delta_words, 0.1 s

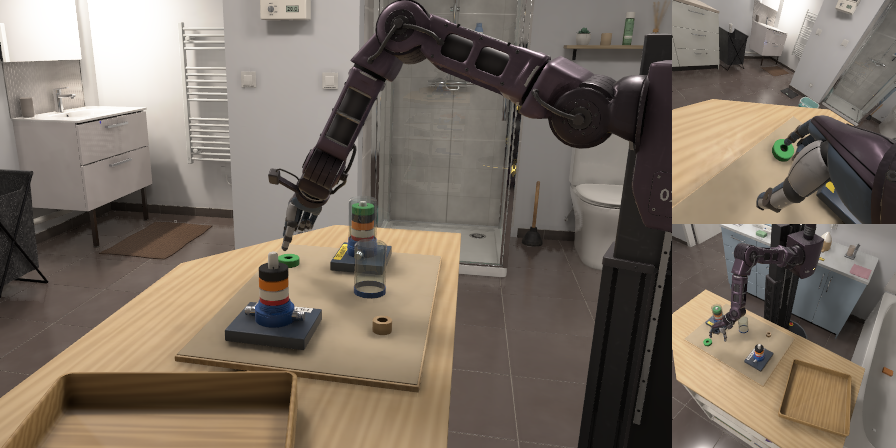R -98 367 1110, -34 94 -2, -6 0 100, 46, tips 12 -1 105, 12 80 106, 5 37 62, -9 34 55, -18 33 50. Base. Camera 1282, 0 29 96, 100 0 0

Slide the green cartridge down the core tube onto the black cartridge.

R down 21 away 44 cw 1 tipleft 1 open 1t500500500i500501500m500500499r500500500l500500500 B500500500
